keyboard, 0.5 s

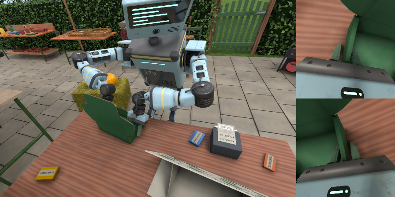R -328 632 603, -22 90 -39, -87 0 49, 28. L -124 629 493, -21 90 -38, -87 0 49, 27. Base. Camera 657, -5 62 79, 100 9 0

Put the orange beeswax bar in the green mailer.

R> d2 r80 w21 i12 l6 z32 L> d15 r74 w8 i11 e1 l5 z33
